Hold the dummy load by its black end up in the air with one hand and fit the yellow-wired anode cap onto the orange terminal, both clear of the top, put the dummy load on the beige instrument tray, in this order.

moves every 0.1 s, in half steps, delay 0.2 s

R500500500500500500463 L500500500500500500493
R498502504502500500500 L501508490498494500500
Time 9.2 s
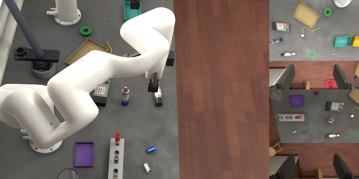C554 R537766458500600500503500600089e453722396 L522771558500600500502500600089e442708629

R497504508506500501500 L504518476498486500500
R493508515510500503500 L503534460496474502500
R492512521514500503500 L499544446494466501500
R490514527514500503500 L495552438492460503500
R490514527516500505500 L488554433492460503500
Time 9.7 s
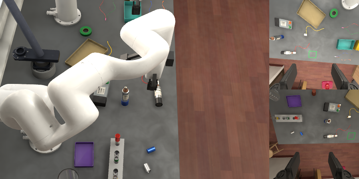C554 R536767460499600505503495600065e453723395 L522776553499600498490502600082e443707626

R490512527516500505500 L487552435492460503500
R490514525516500505500 L481554435492460503500
R490512525516500503500 L477552436492460503500
R490514525516500505500 L471554438492460503500
R490514525516500505500 L469552436492460505500
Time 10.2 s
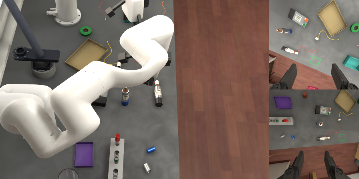C554 R533771467495598519503481598052e454727390 L519790536498600492454506589082e447705616

R490514527516498505500 L467552441492458505500
R490514525516500503500 L465552441492460505500
R490512527516500503500 L461552443490460505500
R488514527516500503500 L457554443491460507500
R490512527516500503500 L457552447493460507500
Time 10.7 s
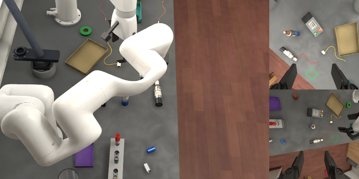C554 R531774473493595531504469595052e455731387 L511801522498599486429508570082e449704609

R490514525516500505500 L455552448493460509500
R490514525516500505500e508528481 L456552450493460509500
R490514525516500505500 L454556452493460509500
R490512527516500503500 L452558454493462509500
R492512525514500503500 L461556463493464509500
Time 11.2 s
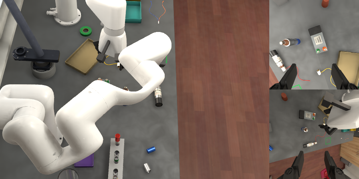C554 R529778480489589545505456590052e456737382 L499816508497598480408505538082e453705598

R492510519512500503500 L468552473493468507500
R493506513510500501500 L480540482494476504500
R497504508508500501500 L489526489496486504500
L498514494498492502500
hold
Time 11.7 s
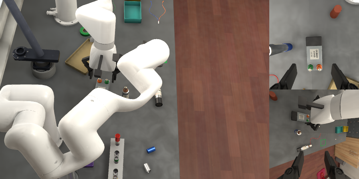C554 R527780484488584553505447585052e456741380 L493827502496597475401500515082e455707590

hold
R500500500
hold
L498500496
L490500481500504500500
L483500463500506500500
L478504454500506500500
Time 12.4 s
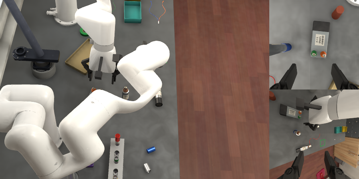C554 R527780485487584553506447585052e456741380 L492828502497597475401500513082e455707588

L480510455500506500500
L483526463500506500500
L490540473500506500500
L493552485500506500500
L497550488498506500500e509520459
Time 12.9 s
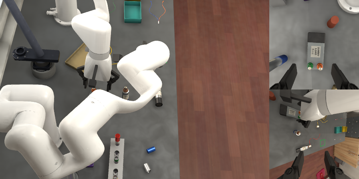C554 R527780485487584553506447585052e457741380 L488830492495597475402500518082e456710582

L500542496
L500530498
L500514498500502498500
hold
hold
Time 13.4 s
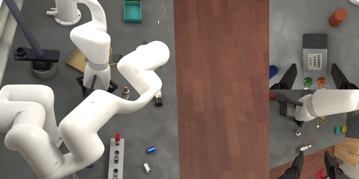C554 R527780485487584553506447585052e456741380 L487841490494597475402500522082e458714573

L500498500500500500460
L500500500500500500460
L500500500500500500460
L500500500500500500460
L500500500500500500460
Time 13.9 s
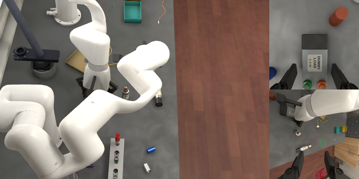C554 R527780485487584553506447585052e456741380 L487841490494597475403500523076e459714572

L500500500500500500460
L500500500500500500460
L500500500500500500490
L500500500500500500490
L500500500500500500490
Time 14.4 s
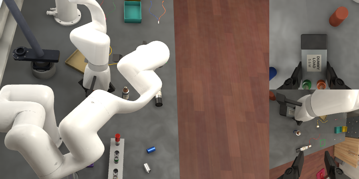C554 R527780485487584553506447585052e457741380 L487841489494597475403500523053e459714572

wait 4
L500480500
R500500502 L500460504498498502500
R495504512506500501500 L505428514488494503500
R492510523514500503500 L507418536480490506500
R488516529520500504500 L515416557472488506500
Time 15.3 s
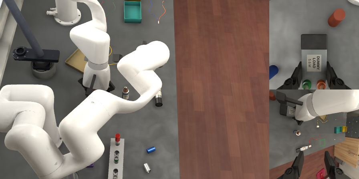C554 R527780485488584554506447584052e457742380 L487836490494596474402500522053e457711578

R489516531520500504500 L522428572470486506500
R487518533520500504500 L533440586471486508500
R487518533520500504500 L541446583471486510500
R487518533522500504500 L553448580471486510500
R487518535522500504500 L561450577471486510500
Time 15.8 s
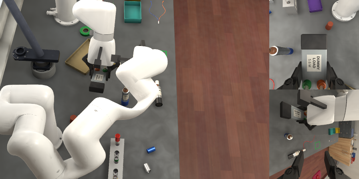C554 R525783492485575565507436576052e458747377 L491820504493588454401499513053e451705598

R489518535520500504500 L572452568471488510500
R491516533520500504500 L577456558471490512500
R492516529518500504500 L578460542475490512500
R492514523516500505500 L568466526479492510500
R495510516510500503500 L551480512485494507500
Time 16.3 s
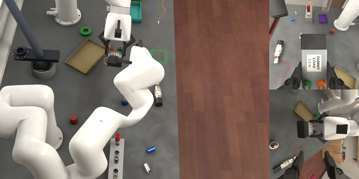C554 R522788501482560578510422562052e462757374 L509807522492572431400491502053e445705615

R499506510506500501500 L533488507490496505500
R499502506 L514494501
hold
L502500500498500500500
hold
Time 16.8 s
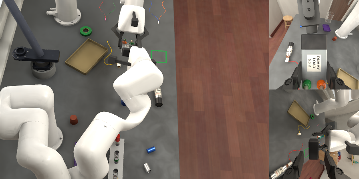C554 R521790504481554582511419557052e464760374 L518803525491565424401486499053e448704613

hold
hold
R499508512
R496516526
R489524537
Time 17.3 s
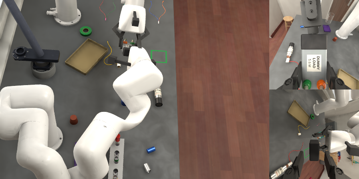C554 R521790504481554582511419557052e463760374 L518803525491564424401486499053e448704612

R491524535
R492520529
R496514522
R497508512
hold
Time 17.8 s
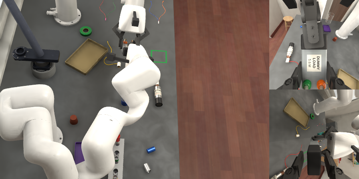C554 R519795512480554582511419557052e469758377 L518803525491564424401486500053e448704612

hold
R500498498500500500460
R500498498500500500460
R500498500500500500460
hold
R500500500500500500460
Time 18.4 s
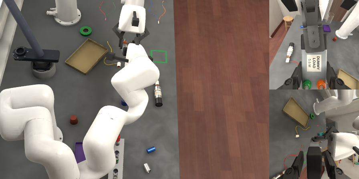C554 R519796513481554582511419557052e470758377 L518803525491564424401486499053e448704612

R502500500500500500461
hold
hold
R500500500
hold
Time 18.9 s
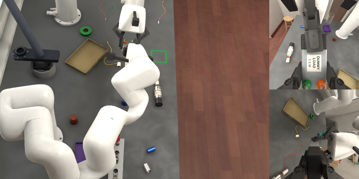C554 R519796513480555581511419557028e471758377 L518803525491564424401486499053e448704612

hold
hold
L498500498500500500519
hold
hold
hold
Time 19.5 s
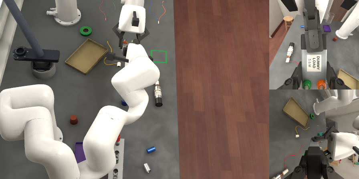C554 R519796513480554582511419557027e471758377 L518803525491564424401486499054e448704612

L502500502
hold
R500502498 L503494510
R499504494 L502482522
R501508484500498504500 L502472544498500498500e472504545
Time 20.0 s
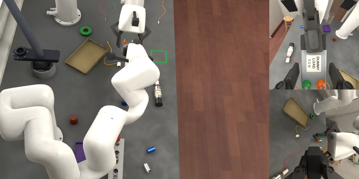C554 R519796513480555581511419557027e471757377 L518803525491564424401486499072e448704612

R504512472497494508500 L495474563496502496500
R508512455491486515500 L484506572492502495500
R511508441488478521500 L473550560487504491500
R511502435484474525500 L463590543485504489470
R502500434482472528500 L464606529485504489500
